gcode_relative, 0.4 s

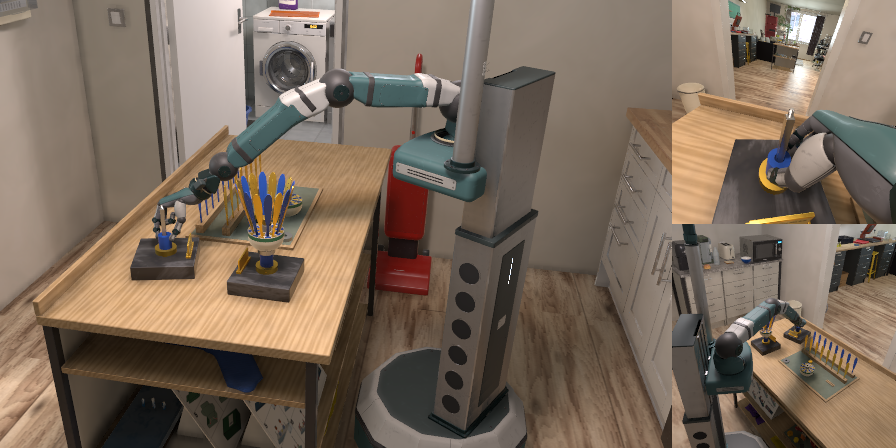R 523 648 89, -15 48 -86, 95 32 1, 14, tips 15 27 124, 15 69 125, 7 45 62. Base. Camera -770 1526 882, 57 -69 -45, -76 -64 3

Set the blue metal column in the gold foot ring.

G91 G1 X0.0 Y0.3 Z-0.6 A0.0 B0.0 C0.0 S17.8
M100 (thumb) -0.7 -16.6 3.7
M100 (index) -1.5 16.2 3.5
